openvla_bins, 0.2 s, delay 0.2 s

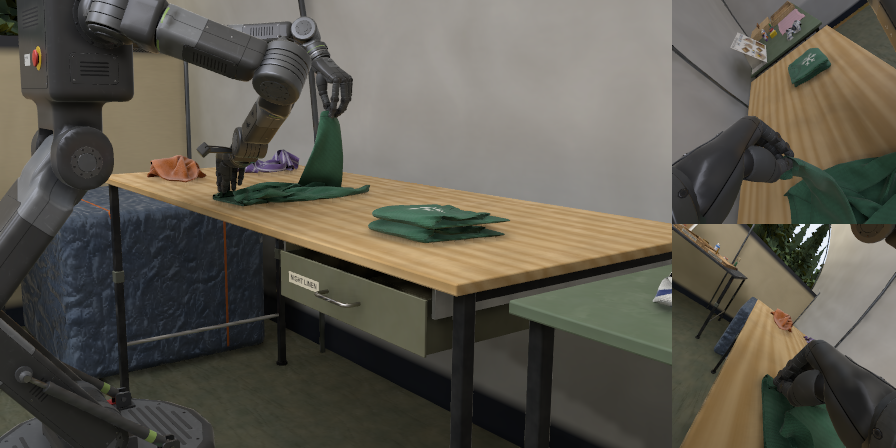R -283 -91 1915, -19 80 58, -36 -60 71, 0, tips 13 45 123, 22 48 125, 2 51 126, -13 47 122, -27 49 110. L -12 -280 1912, 0 98 18, -72 -12 69, 0, tips 14 -42 124, 22 -54 126, 3 -52 125, -12 -47 122, -28 -49 109. Base. Camera 1062, 0 -98 -18

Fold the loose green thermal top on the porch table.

128 128 128 128 128 128 0 128 128 129 128 128 128 128 128 128 128 128 128 128 128 128 129 140 119 128 128 128 0 128 128 128 128 128 128 128 128 128 128 128 128 128 128 128 128 128 128
